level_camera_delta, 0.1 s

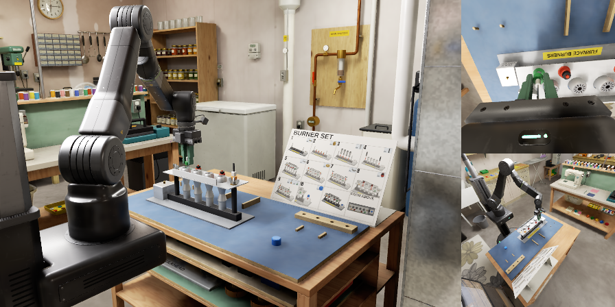R -168 351 1415, 0 100 0, 74 0 -67, 19. Base. Camera 524, 0 22 97, 100 2 0

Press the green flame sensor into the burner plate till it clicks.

R502500499500500500494 B500500500
